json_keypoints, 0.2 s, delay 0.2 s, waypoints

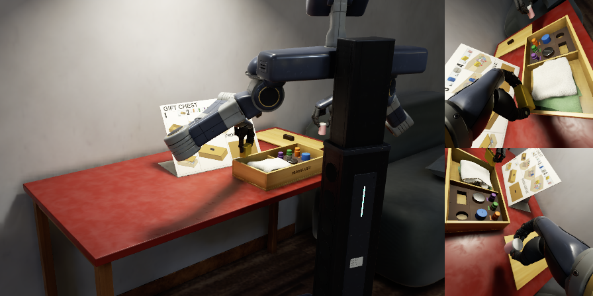R 504 -277 910, 2 6 -100, 36 93 6, 24, tips 16 25 124, 23 64 126, 7 64 126, -10 42 56, -22 42 51. L 379 146 891, 3 -5 -100, -69 72 -6, 56, tips 16 -10 124, 24 -80 125, 6 -81 125, -11 -42 56, -22 -42 51. Base. Camera -1209 824 1452, 89 -33 -31, -34 -94 0
{"right": {"points": [501.7, -283.8, 1030.2, 496.3, -297.7, 909.2, 512.0, -256.5, 911.8], "thumb": [15.6, 24.8, 124.4], "index": [23.4, 63.8, 125.9], "middle": [6.6, 64.1, 125.6], "ring": [-9.8, 42.4, 56.1], "little": [-22.1, 41.9, 50.7]}, "left": {"points": [375.0, 151.4, 1011.3, 352.7, 173.1, 889.4, 405.2, 118.8, 893.6], "thumb": [15.5, -9.7, 124.4], "index": [23.9, -80.1, 125.3], "middle": [6.5, -80.6, 124.9], "ring": [-10.6, -42.4, 55.8], "little": [-22.1, -41.7, 50.6]}, "base": [0.0, 0.0, 0.000]}

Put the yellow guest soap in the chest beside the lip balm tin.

{"right": {"points": [501.3, -283.5, 1030.4, 498.9, -290.2, 909.7, 509.4, -262.6, 911.6], "thumb": [16.6, 36.8, 121.4], "index": [22.6, 58.0, 123.6], "middle": [6.5, 57.9, 123.3], "ring": [-9.9, 41.9, 56.5], "little": [-21.5, 41.1, 51.2]}, "left": {"points": [359.6, 54.3, 1011.1, 344.1, 72.7, 889.5, 378.3, 21.4, 893.1], "thumb": [15.9, -21.4, 123.6], "index": [23.4, -74.3, 124.6], "middle": [6.2, -74.8, 123.9], "ring": [-10.8, -42.7, 55.6], "little": [-21.4, -40.9, 51.3]}, "base": [-0.5, -0.4, 0.000]}
